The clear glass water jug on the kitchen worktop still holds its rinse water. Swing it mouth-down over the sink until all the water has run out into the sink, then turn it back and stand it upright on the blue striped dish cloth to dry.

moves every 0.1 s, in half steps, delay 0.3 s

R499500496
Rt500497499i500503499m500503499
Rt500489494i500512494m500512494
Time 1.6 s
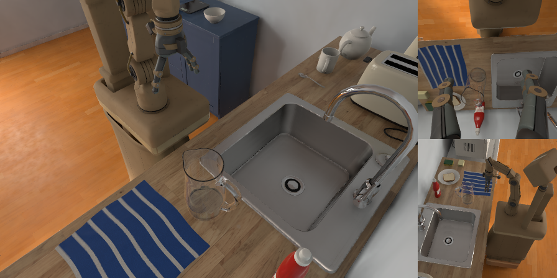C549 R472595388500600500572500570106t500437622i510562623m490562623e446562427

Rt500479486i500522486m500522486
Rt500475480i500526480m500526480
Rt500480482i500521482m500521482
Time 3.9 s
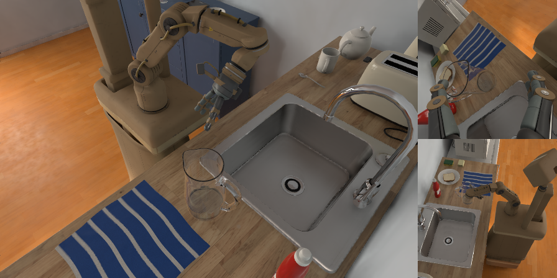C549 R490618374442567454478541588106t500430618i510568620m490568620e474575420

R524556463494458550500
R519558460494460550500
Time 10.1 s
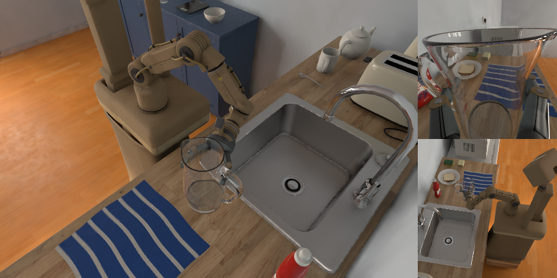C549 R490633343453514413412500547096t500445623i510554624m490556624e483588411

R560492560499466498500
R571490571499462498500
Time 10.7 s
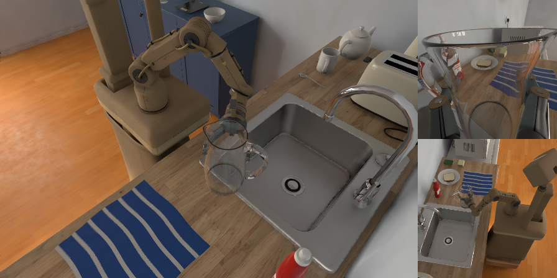C549 R507631359481513403402500519096t500445623i510554624m490556624e484583421

R578494575501456497500
R578496575503456497500
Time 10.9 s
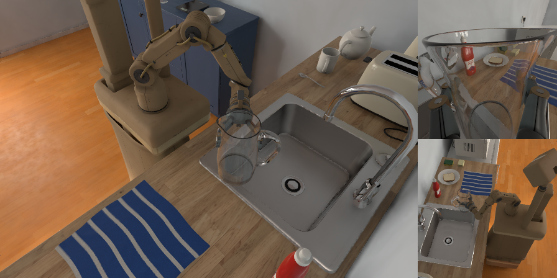C549 R516631367497514401400500503096t500445623i510554624m490556624e484582427

R578496573502456493500
R579498572503458490500
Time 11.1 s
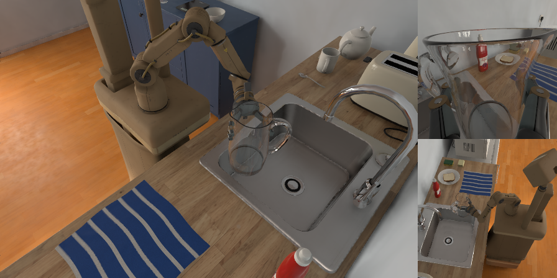C549 R525630375512514402401500487096t500445623i510554624m490556624e484581431

R579498572507458484500
R577500571513460478500
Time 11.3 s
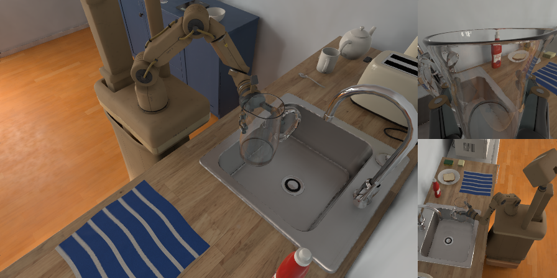C549 R534630383528514405404501472096t500445623i510554624m490556624e483581435

R574502570521462471500
R573502566529466465500
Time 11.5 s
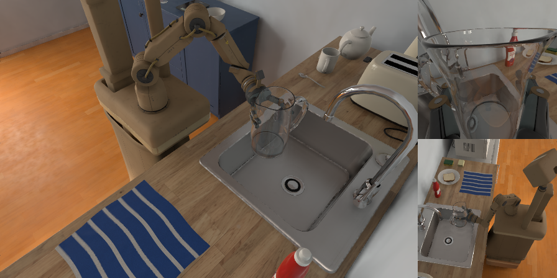C549 R543631391543514411410505457096t500445623i510554624m490556624e484581438

R566500558537472458500
R556500549546478452500
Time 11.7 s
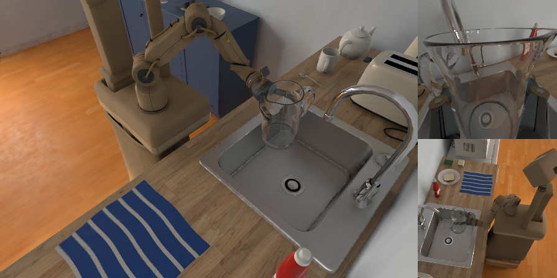C549 R551631399557514419418516445096t500445623i510554624m490556624e484582440

R543502539553484449500
R531506529560492449500
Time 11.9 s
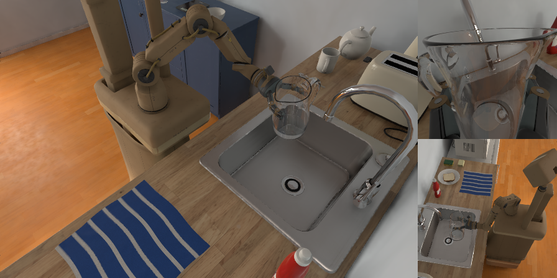C549 R560632407568515428428533439096t500445623i510554624m490557624e485583441

R517512517561498453500
R507520508558502456500
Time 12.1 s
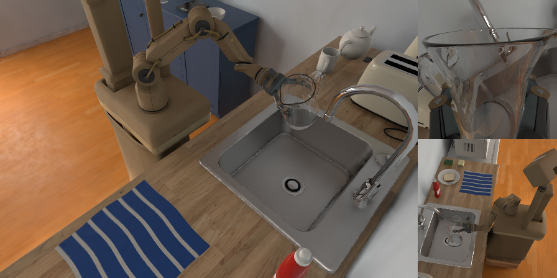C549 R566633412575514435440555442096t500445623i510554624m490557623e486585442

R501524502551506461500
R497524499545508466500t500528501i500472502m500471503
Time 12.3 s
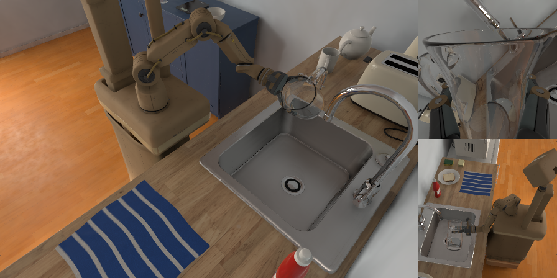C549 R569634415579514440453576456096t500445623i510554624m490557623e487586442

R497522499542508469500
R497520499542506471500
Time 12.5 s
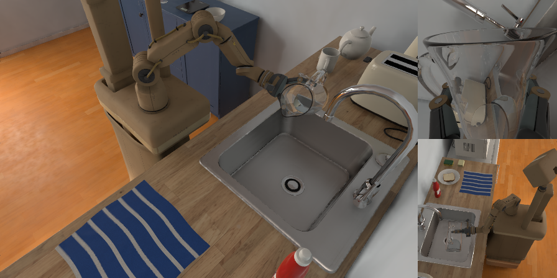C549 R570637416580514442465590473096t500446624i510555623m490558623e488588443

R497518499542506471500
R497514497540506470500
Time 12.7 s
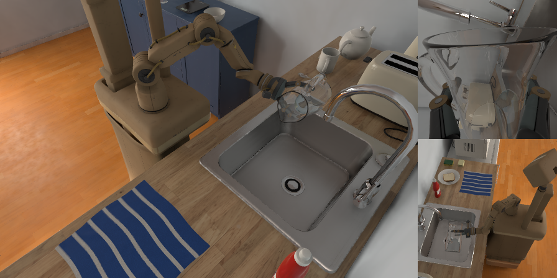C549 R570640416580514441475596488096t500447624i510555623m490558623e490590443

R497508499540508470500t500530501i500472502m500471503
R496502500542508469500t500531500
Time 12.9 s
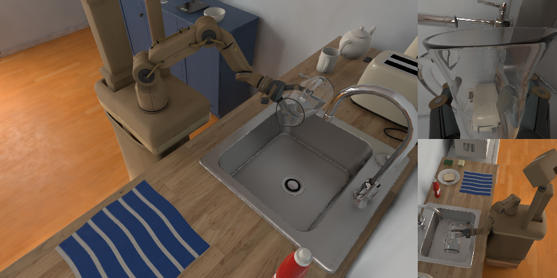C549 R570643416580514442485599503096t500447624i510556623m490558623e491592443

R496498500543506468500
R497496499543506468500
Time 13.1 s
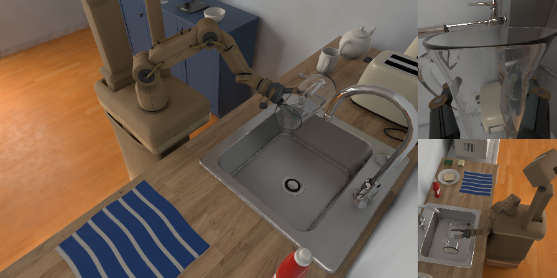C549 R570645416580514442496598517096t500447624i510556623m490558623e492594443

R497496499548508464500
R497496499555510459500
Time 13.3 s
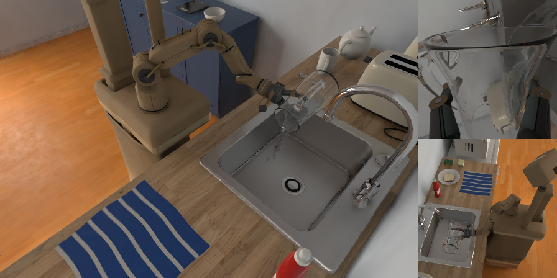C549 R570645416580514442507594532096t500448624i510556623m490559622e492595443

R497496499562510455500
R497496499565512451500
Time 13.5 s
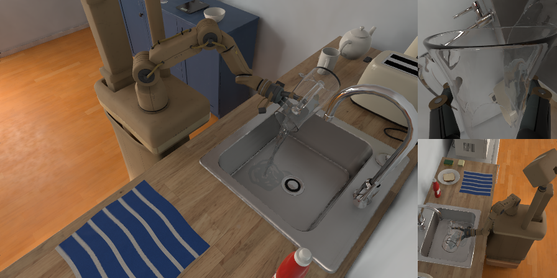C549 R570645416580514442518587547096t500448624i510556623m490559622e492594443

R497496499562510455500
R497496499555508459500
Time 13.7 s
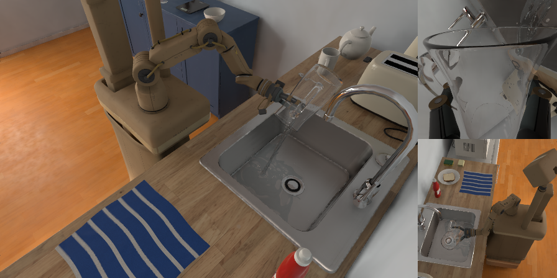C549 R570645416580514442533571563096t500448624i510556623m490559622e492594443

R497494499542508469500
R496496500526506479500
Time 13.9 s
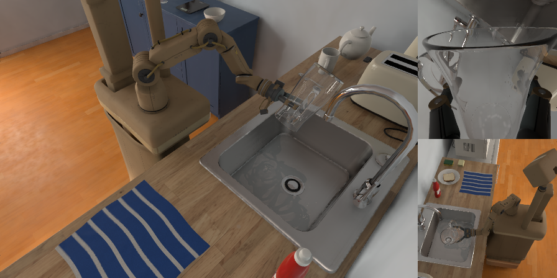C549 R570645416580514442546547575096t500447623i510556623m490559622e492595443

R496496500513502489500
R497496499
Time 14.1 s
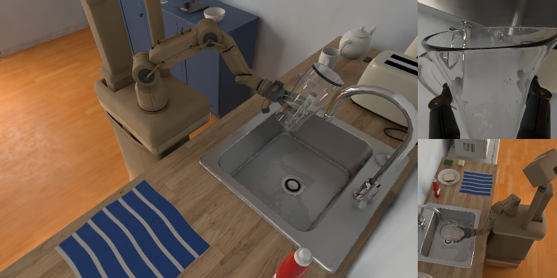C549 R570645416580514442554525581096t500447623i510556623m490558623e492594443

hold
hold
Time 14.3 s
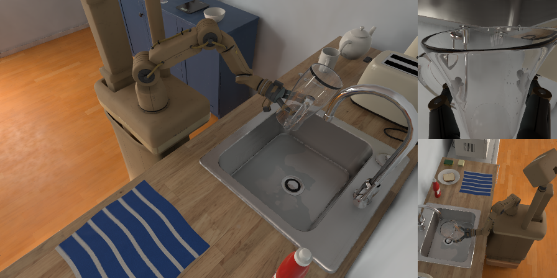C549 R570645416580514442556515581096t500447623i510556623m490558623e492594443

hold
hold
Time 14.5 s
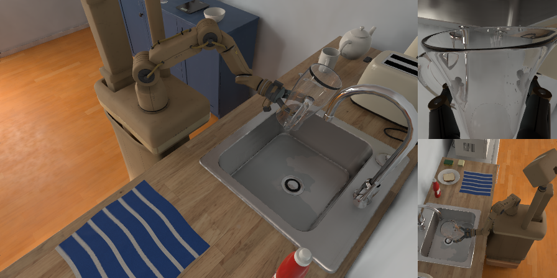C549 R570645416580514442556514581096t500447623i510556623m490558623e492594443

hold
R496494500
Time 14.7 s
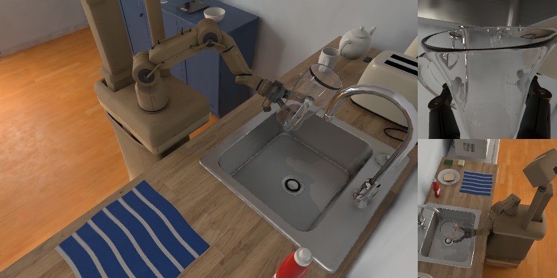C549 R570645416580514442556514581096t500447623i510556623m490558623e492594443

hold
hold
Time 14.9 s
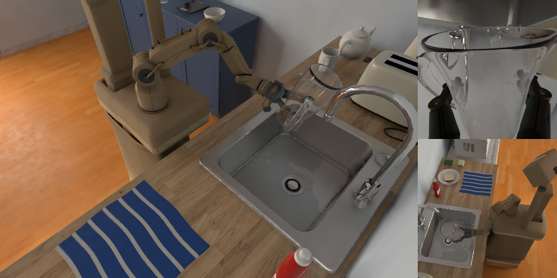C549 R570645416580514442556514581096t500447623i510556623m490558623e492594443

hold
R497496499491500505500
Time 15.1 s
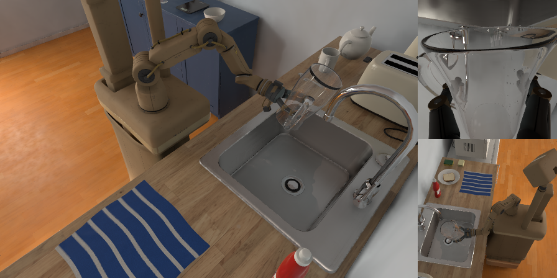C549 R569645416580514442556514581096t500447623i510556623m490558623e492594443

R497496499481498512500
R497496499464494525500
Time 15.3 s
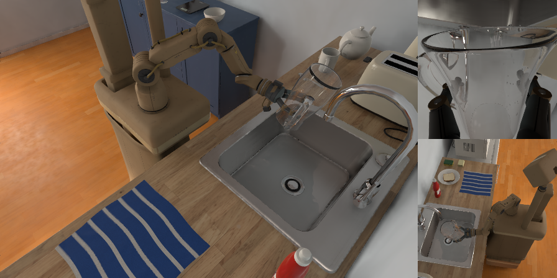C549 R569645416580514442556514581096t500447623i510556623m490558623e492594443

R497496499450490537500
R497496499440488545500
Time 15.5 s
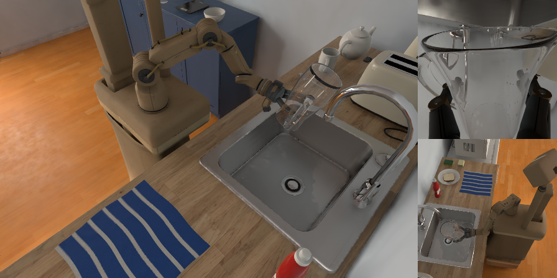C549 R569645416580514442556519581096t500447623i510556623m490558623e492594443

R497496499433488548500
R497496499431488548500
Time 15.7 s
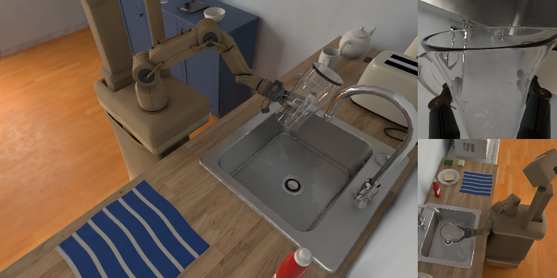C549 R570645416580514442550538578096t500447623i510556623m490558623e492594443

R497494499433490548500
R497492499435490547500
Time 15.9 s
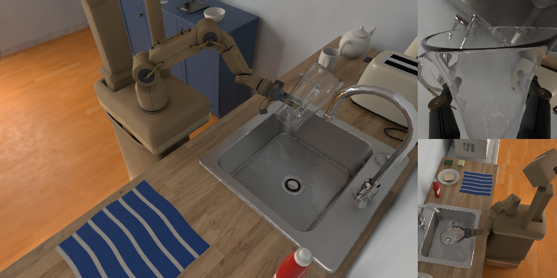C549 R570645416580514442537563568096t500447623i510556623m490558622e492594443

R496488500435488547500
R495476498435488547500
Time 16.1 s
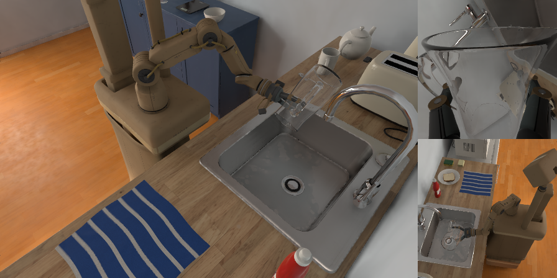C549 R570645416580514442521585549095t500447623i510556623m490558622e492594443

R492462495436490546500
R482454488438494545500
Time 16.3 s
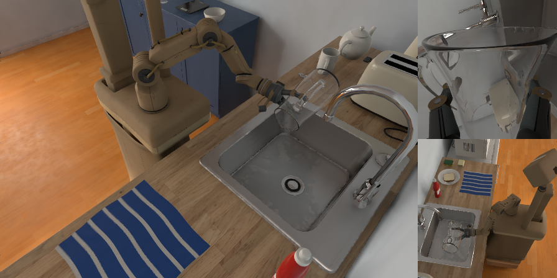C549 R570644416580514442502596526095t500447623i510556623m490558622e492594443

R470452477439498547500
R451458463441504547500
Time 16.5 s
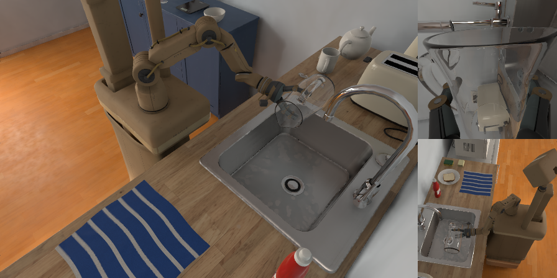C549 R569642416580514442483599501095t500448623i510556623m490559622e491592443

R436468450445510547500
R425480439453516544500
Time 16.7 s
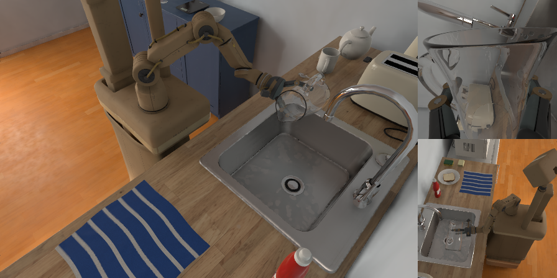C549 R567637414579514440466591477095t500448623i510556623m490559622e489589442

R417488436460520541500
R414494433468524538500
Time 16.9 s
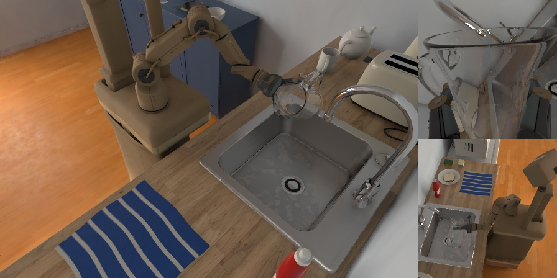C549 R561633410575514435450576459095t500447623i510556623m490559622e486584441

R410496430474524534500
R410496428479526529500
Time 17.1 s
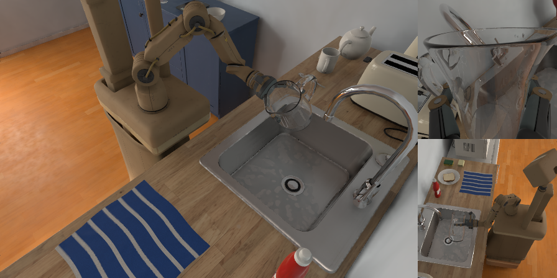C549 R553632403568514428435558450095t500447623i510556623m490559622e483581440

R408496428483528528500
R408496428486528525500
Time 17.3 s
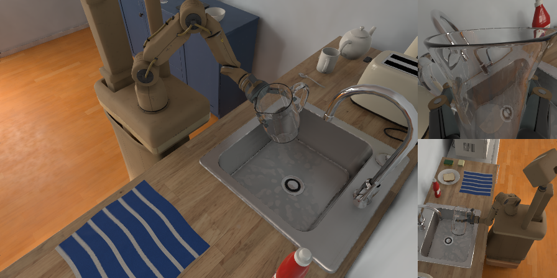C549 R544631395560514421424541450095t500447623i510556623m490558622e481578438

R408496428491528521500
R408498428495530519500
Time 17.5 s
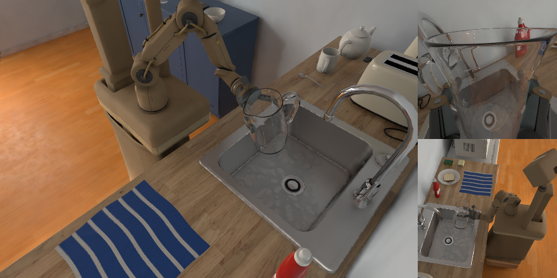C549 R534631388551514415416528454095t500447623i510556623m490558622e479577436

R407498427496530517500
R407500427497530514500
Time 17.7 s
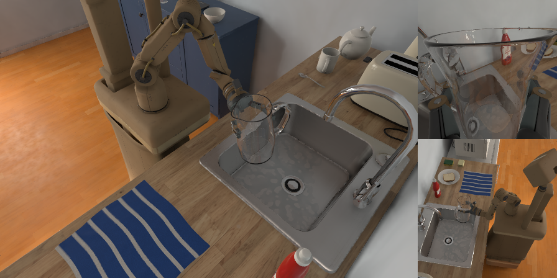C549 R524631380541514410409517462095t500447623i510556623m490558622e478575433

R408500428498530511500t500531500i500473502m500472503
R409500430498530507500
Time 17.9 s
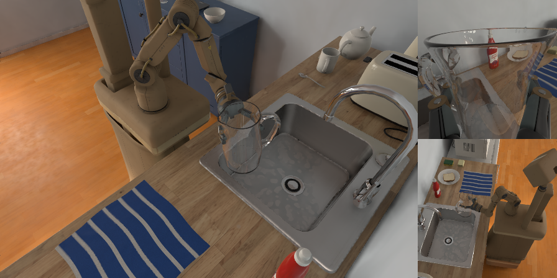C549 R514631372530515406405510471095t500447623i510556623m490558622e476574430

R408502428500532504500
R410502428501532502500
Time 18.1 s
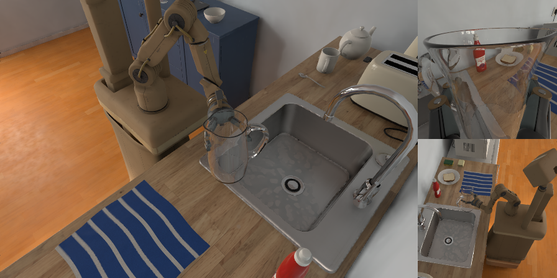C549 R504631364519515403402504481095t500447623i510556623m490558622e474573426

R410502428502532499500
R409504430501532497500
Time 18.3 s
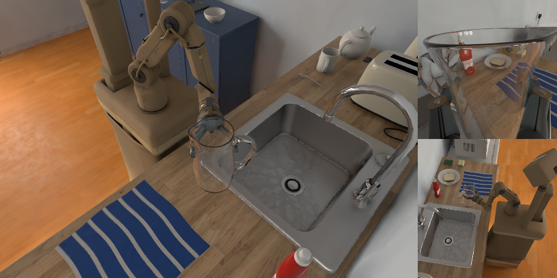C549 R495631356508515401400501492095t500447623i510555623m490558622e473573421

R409504430499532498500
R410504430499532498500
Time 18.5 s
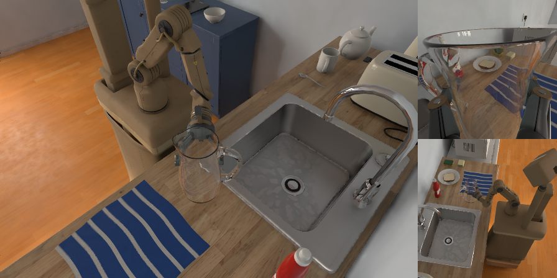C549 R485632348497515401400500503095t500447623i510555623m490558622e471573416

R410504428499532498500
R410506428500530500500
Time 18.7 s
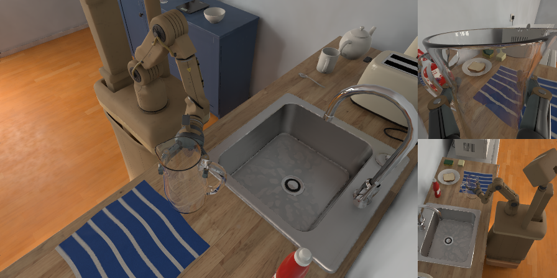C549 R475632341485515402401500515095t500447623i510555623m490558622e468574411

R410508430500530500500
R418512438499528498500
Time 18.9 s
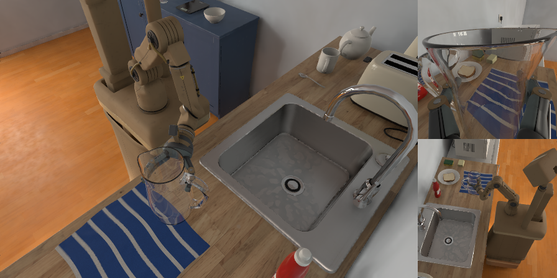C549 R465633333474515405403500526095t500447623i510555623m490558622e466576406

R430518446499524498500
R451526463499518498500
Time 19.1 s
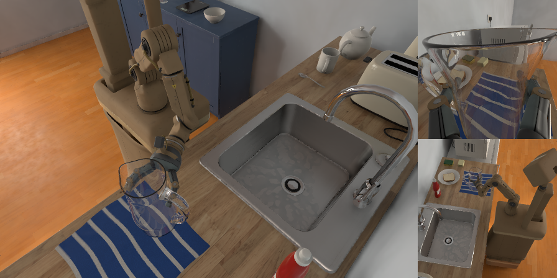C549 R456634325464515408407499537095t500447623i510555623m490558622e463578401

R473530480499510498500
R489526494
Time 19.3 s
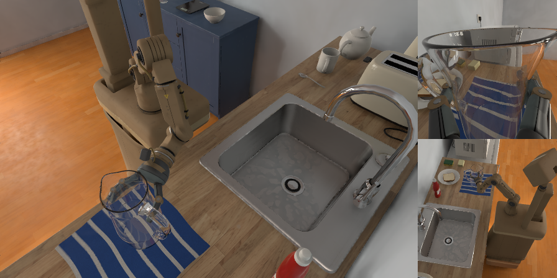C549 R447636318455515412411500546095t500447623i510555623m490558622e460582396

R497520499
R500514500
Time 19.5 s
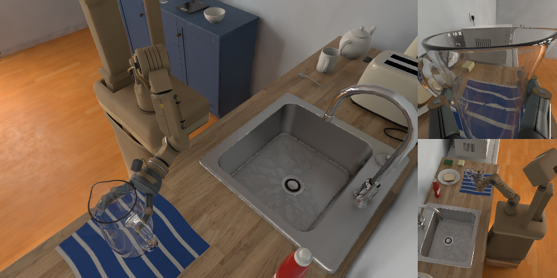C549 R442639315450515415414500551095t500447623i510555623m490558622e459586391

R500508500
hold
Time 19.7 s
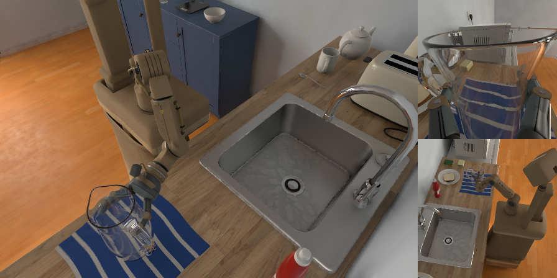C549 R441642314449515415414500551095t500447623i510555623m490558622e459588389

hold
hold
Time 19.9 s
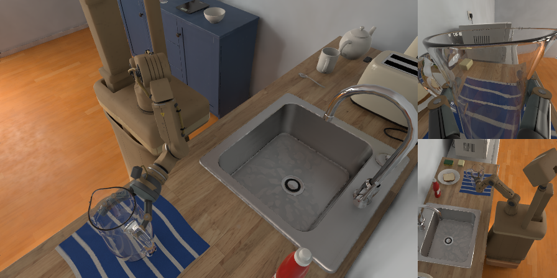C549 R442643314449515415414500551095t500447623i510555623m490558622e459590389

hold
R501498502
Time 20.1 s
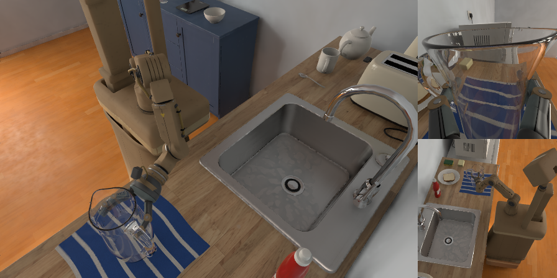C549 R442644314449515415414500551095t500447623i510555623m490558622e459590388

hold
R501498502498500501500
